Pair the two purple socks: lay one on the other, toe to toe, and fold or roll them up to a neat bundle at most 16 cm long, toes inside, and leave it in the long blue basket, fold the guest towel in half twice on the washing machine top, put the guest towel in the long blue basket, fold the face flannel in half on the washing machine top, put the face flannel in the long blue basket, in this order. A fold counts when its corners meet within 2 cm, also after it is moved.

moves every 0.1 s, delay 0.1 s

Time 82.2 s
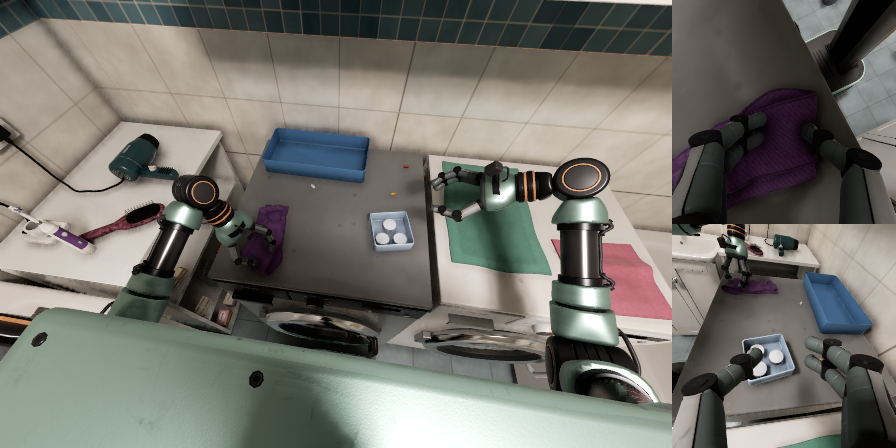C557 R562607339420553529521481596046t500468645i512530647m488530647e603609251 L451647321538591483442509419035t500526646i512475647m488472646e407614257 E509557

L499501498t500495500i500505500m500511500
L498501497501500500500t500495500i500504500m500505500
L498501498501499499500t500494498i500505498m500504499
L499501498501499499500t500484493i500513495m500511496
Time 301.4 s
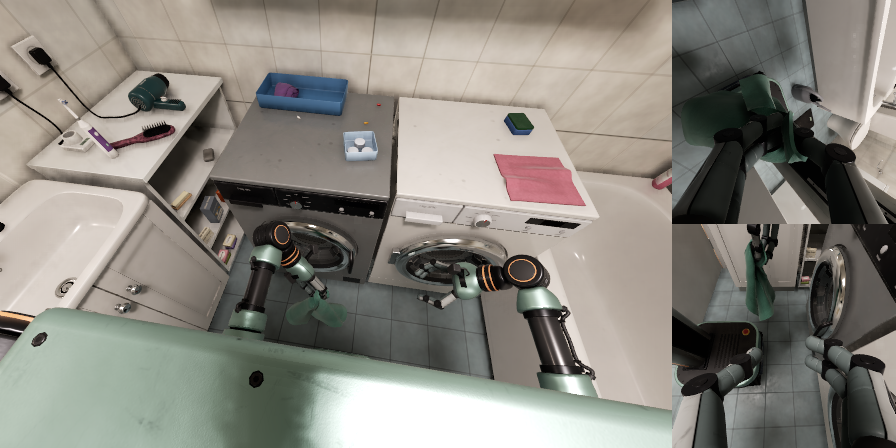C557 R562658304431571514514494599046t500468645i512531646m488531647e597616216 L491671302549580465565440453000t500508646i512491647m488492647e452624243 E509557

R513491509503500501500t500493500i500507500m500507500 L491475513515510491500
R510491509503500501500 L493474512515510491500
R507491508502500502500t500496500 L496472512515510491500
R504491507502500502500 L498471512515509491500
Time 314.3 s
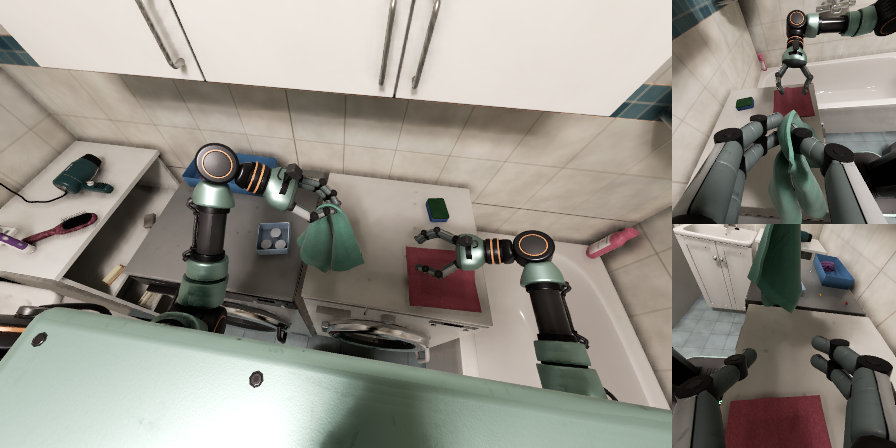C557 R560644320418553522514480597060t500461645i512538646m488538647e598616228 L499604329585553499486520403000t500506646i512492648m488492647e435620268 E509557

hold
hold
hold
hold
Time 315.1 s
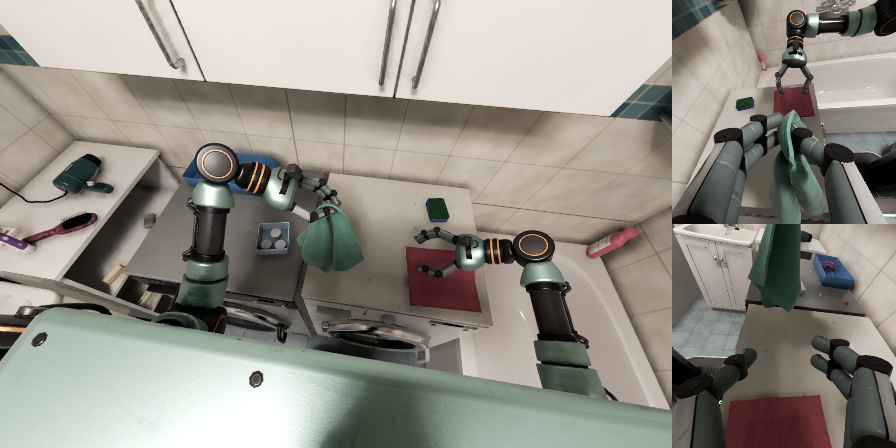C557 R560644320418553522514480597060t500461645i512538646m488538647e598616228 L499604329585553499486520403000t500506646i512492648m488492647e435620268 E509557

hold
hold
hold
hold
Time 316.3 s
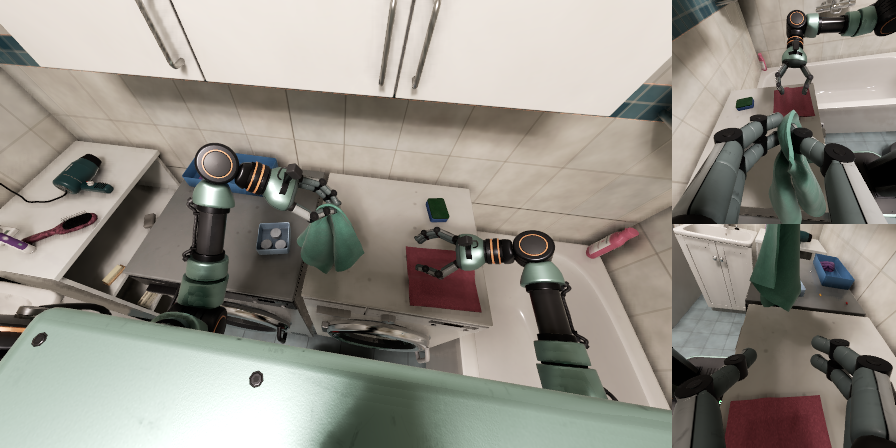C557 R560644320418553522514480597060t500461645i512538646m488538647e598616228 L499604329585553499486520403000t500506646i512492648m488492647e435620268 E509557

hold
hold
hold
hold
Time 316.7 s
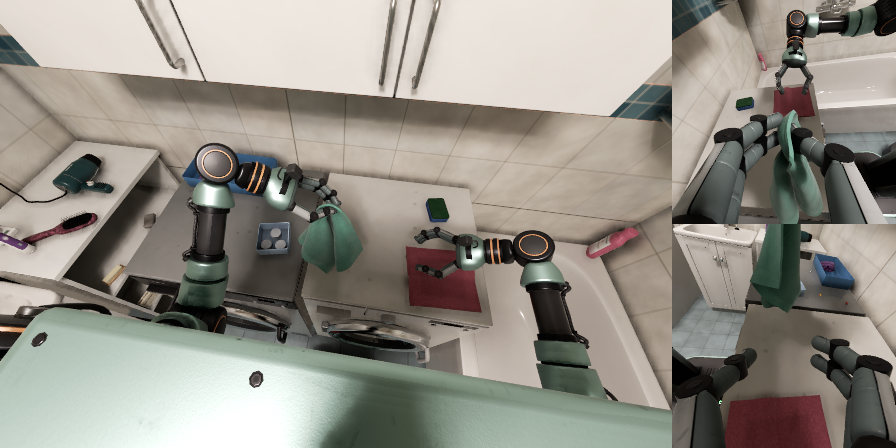C557 R560644320418553522514480597060t500461645i512538646m488538647e598616228 L499604329585553499486520403000t500506646i512492648m488492647e435620268 E509557

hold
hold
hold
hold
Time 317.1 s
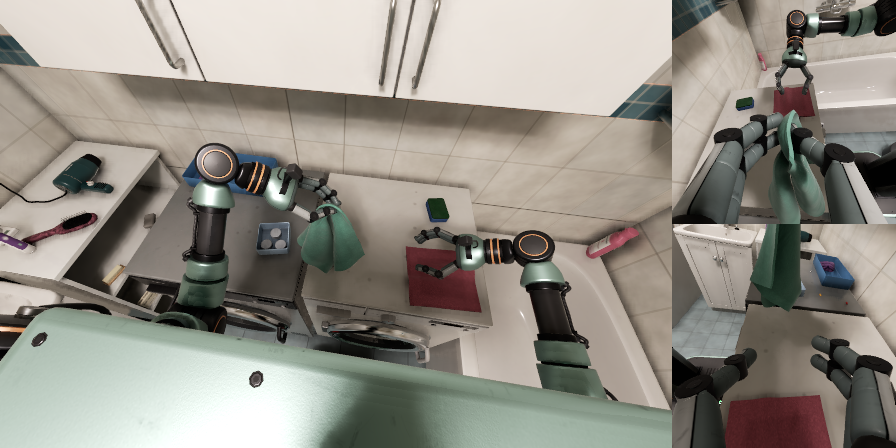C557 R560644320418553522514480597060t500461645i512538646m488538647e598616228 L499604329585553499486520403000t500506646i512491648m488492647e435620268 E509557

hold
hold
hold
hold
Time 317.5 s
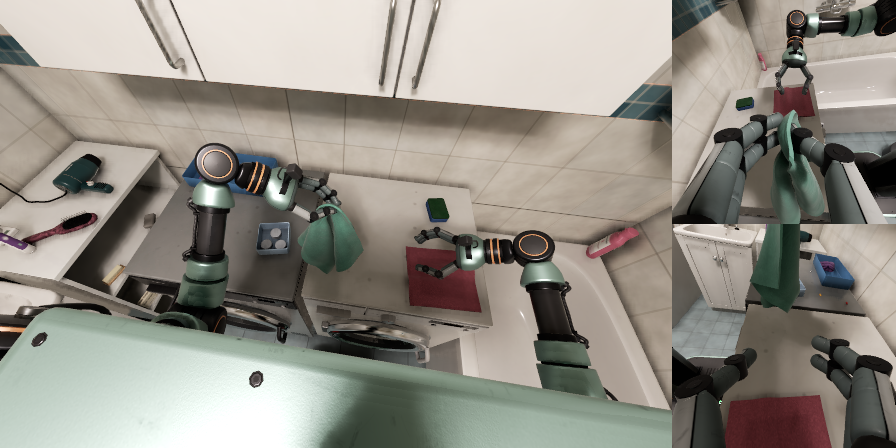C557 R560644320418553522514480597060t500461645i512538646m488538647e598616228 L499604329585553499486520403000t500506646i512491648m488492647e435620268 E509557

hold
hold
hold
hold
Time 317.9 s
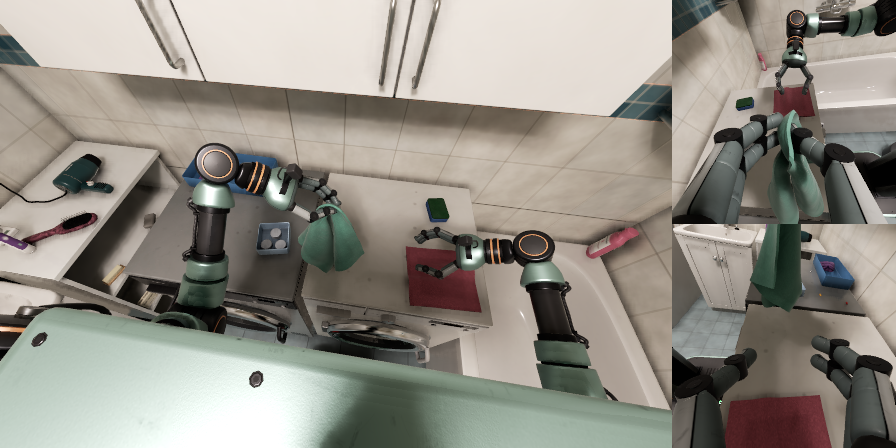C557 R560644320418553522514480597060t500461645i512538646m488538647e598616228 L499604329585553499486520403000t500506646i512491648m488492647e435620268 E509557

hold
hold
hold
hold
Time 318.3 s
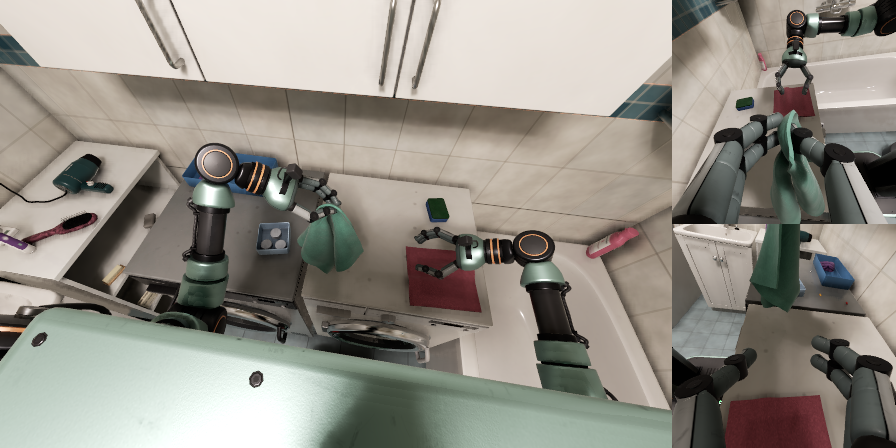C557 R560644320418553522514480597060t500461645i512538646m488538647e598616228 L499604329585553499486520403000t500506646i512492648m488492647e435620268 E509557

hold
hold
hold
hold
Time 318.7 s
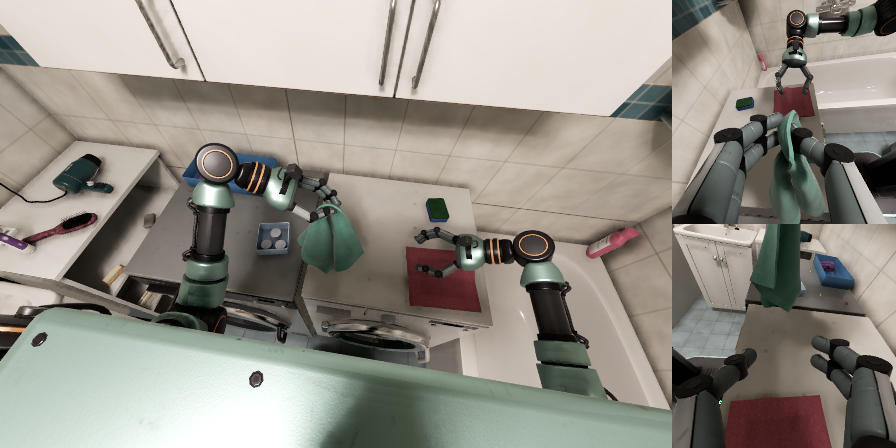C557 R560644320418553522514480597060t500461645i512538646m488538647e598616228 L499604329585553499486520403000t500506646i512492648m488492647e435620268 E509557

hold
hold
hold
R496499499488506505500t500501500i500499500m500499500
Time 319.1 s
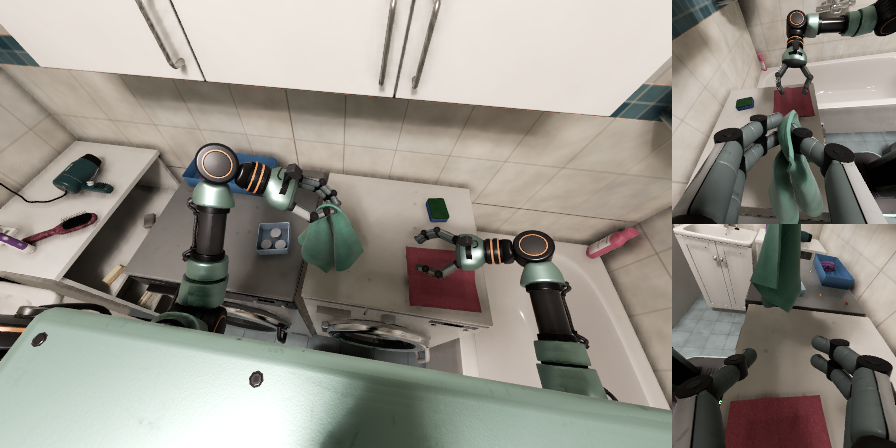C557 R560644320418553522514480597060t500461645i512538646m488538647e598616228 L499604329585553499486520403000t500506646i512491648m488492647e435620268 E509557

R492500500476511511500t500508499i500494499m500494499
R490500500470513513500t500503500i500497500m500497500
R490500500470513513500t500508499i500494499m500494499
R490500500470512513500t500518496i500486498m500486498
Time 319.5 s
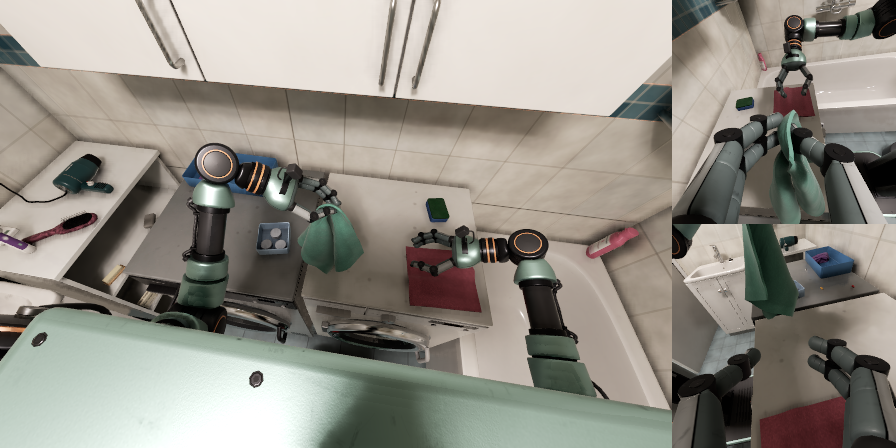C557 R556644321414547518529517594052t500465645i512534646m488534646e596617231 L499604329585553499486520403000t500506646i512492648m488492647e435620268 E509557

R491501499470511513500t500504500i500497500m500497500
R491500499469511512500t500495501i500502501m500502501
R491500500469510511500
R490500500469509512500
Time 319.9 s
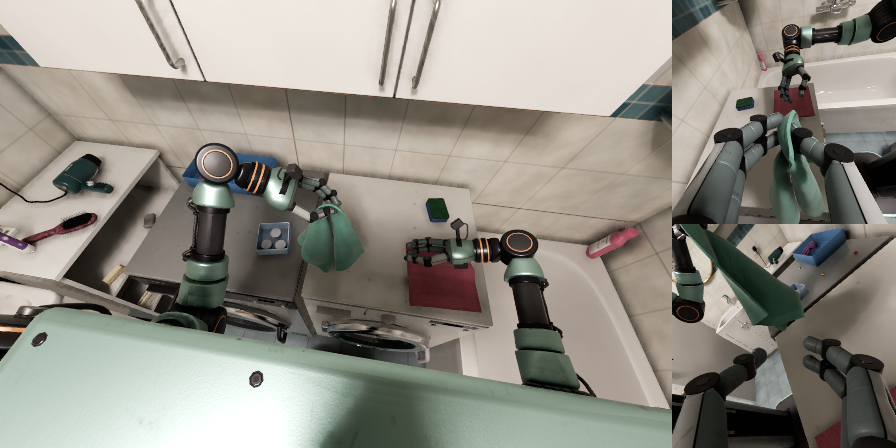C557 R552644321408538513536561570043t500470645i512530646m488530646e592619234 L499604329585553499486520403000t500506646i512492648m488492647e435620268 E509557

R490500499469508512500m500502500
R491501499469507512500
R491501500468506512500
R491501500468505511500
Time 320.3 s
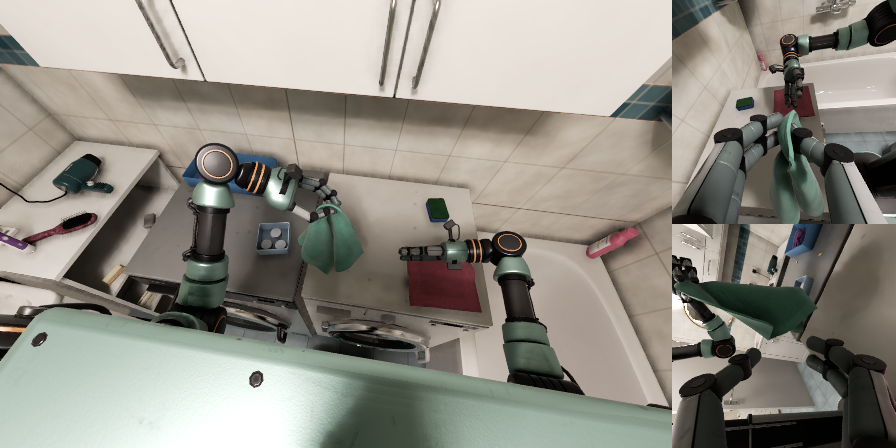C557 R549645321404526509528591530049t500466645i512532646m488533647e589620238 L499604329585553499486520403000t500506646i512492648m488492647e435620267 E509557

R490500500468504511500
R490500499468503511500
R490500499467502511500
R490501500467501510500
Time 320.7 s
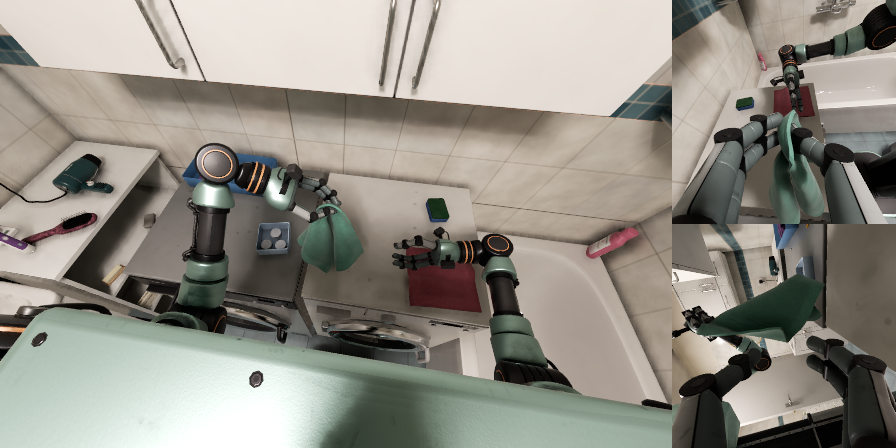C557 R545645321401513504512598482050t500466645i512532646m488533647e585620242 L499604329585553499486520403000t500506646i512491648m488492647e435620267 E509557

R490501499468500510500
R491501499468499510500
R490500500467498510500
R490501500467497510500
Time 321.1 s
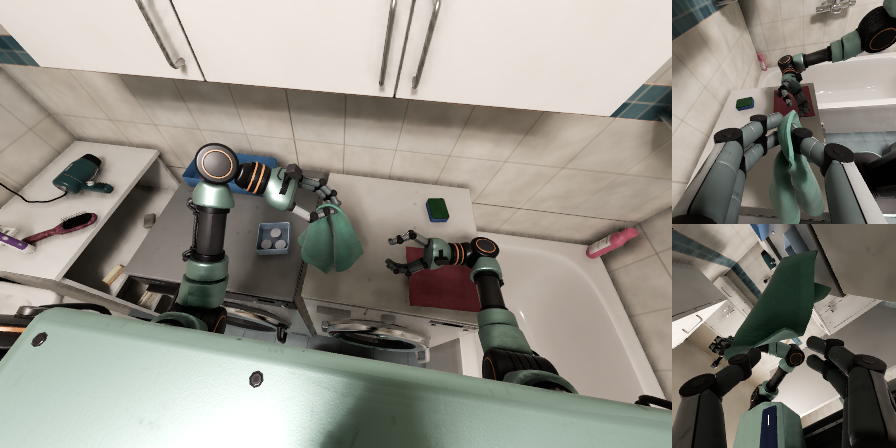C557 R540646321400499501499578438050t500466645i512532646m488533647e581620247 L499604329585553499486520403000t500506646i512492648m488492647e435620267 E509557

R490501499468496510500
R490501499468494510500
R490500500467493510500
R490500499468492509500
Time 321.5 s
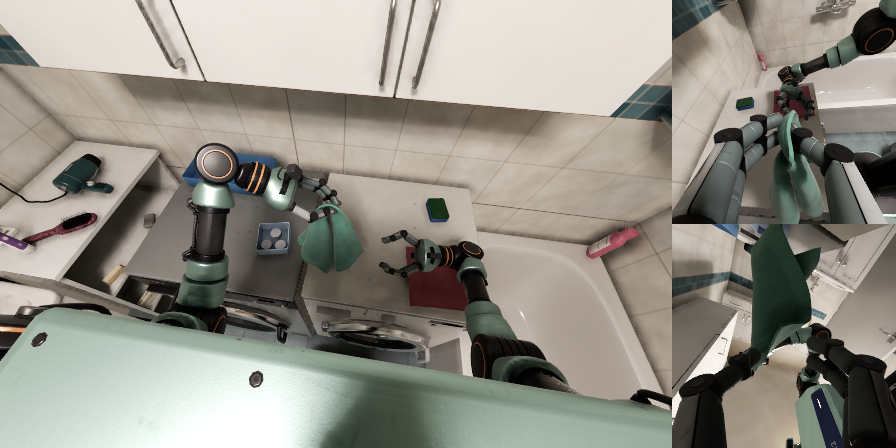C557 R536646321401483498496539408050t500466645i512532646m488533647e577619253 L499604329585553499486520403000t500506646i512492648m488492647e435620267 E509557

R490501499469491508500
R490501499469490508500
R491500499472490508500
R494499499482494505500
